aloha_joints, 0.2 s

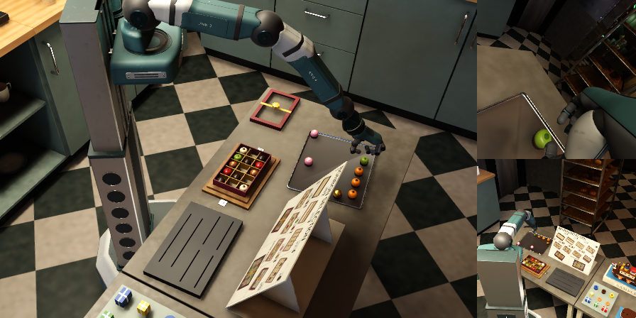R joints 10 89 52 1 0, 755 -109 48, 0 0 -100, 98 -17 0, 19, tips 17 23 106, 17 71 108, 6 43 74. Torso joints 860. Base. Camera 228 -1265 1231, 6 70 -71, 100 -6 2
[0.176, 1.559, 0.911, 0.024, -0.002, 0.20, 0.017, 0.023, 0.106, 0.017, 0.071, 0.108, 0.006, 0.043, 0.074, 0.860, 0.000, 0.000, 0.000]

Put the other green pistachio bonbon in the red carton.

[0.176, 1.590, 0.870, 0.034, -0.002, 0.20, 0.017, 0.023, 0.107, 0.017, 0.070, 0.108, 0.006, 0.043, 0.074, 0.860, 0.000, 0.000, 0.000]
